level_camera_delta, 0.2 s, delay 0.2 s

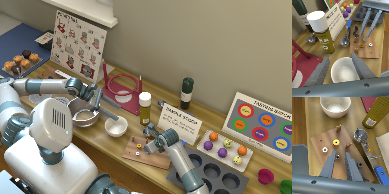R 24 1258 857, -32 85 41, 79 -1 62, 28. L -140 1175 1014, 76 64 -7, -9 0 -100, 68. Base. Camera 1317, 1 72 69, 100 -1 0

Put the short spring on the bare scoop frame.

R494506499500502501500 L501500500 B500500500
